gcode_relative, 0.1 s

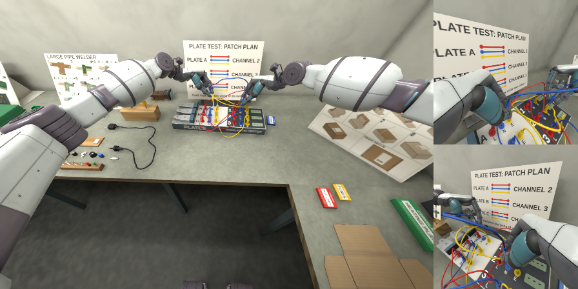R 854 -110 932, -15 57 -81, 98 20 -4, 0, tips 21 46 153, 24 73 154, 9 56 79. L 920 69 933, -24 -62 -74, -92 39 -3, 0, tips 22 -44 153, 25 -70 155, 9 -56 79. Base. Camera 222 3 1352, 63 3 -78, 4 -100 0

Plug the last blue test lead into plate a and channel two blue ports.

T1 G91 G1 X-0.2 Y-0.1 Z-6.1
T2 G91 G1 X-0.1 Y-0.4 Z-6.9 A0.0 B0.0 C0.0 S0.6
